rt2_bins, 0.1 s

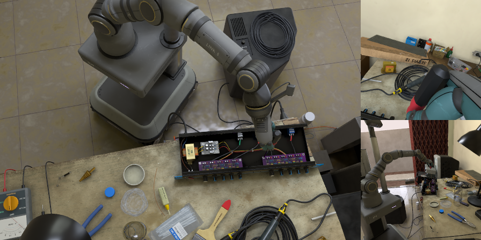R 141 636 913, -19 41 -89, 91 41 0, 6, tips 13 26 105, 13 54 106, 6 36 63. Camera 464 552 1806, -25 -17 -95, -56 83 0

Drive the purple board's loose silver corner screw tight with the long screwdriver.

0 128 128 128 128 128 128 255 128 130 128 128 126 128 128 128 126
